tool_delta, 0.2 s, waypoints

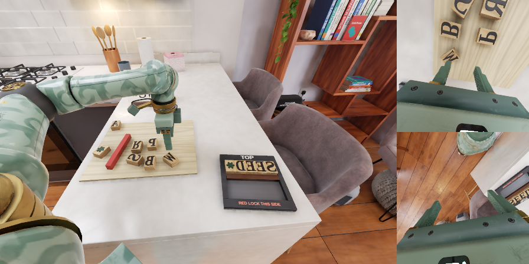R 336 179 2, 0 100 0, -83 0 56, 110. L -97 356 393, 0 100 0, -7 0 100, 54. Base. Head 34 39. Camera 433, 0 63 77, 100 0 0

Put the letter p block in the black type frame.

R500500500500500500500 L551531503500500497500 B500500500
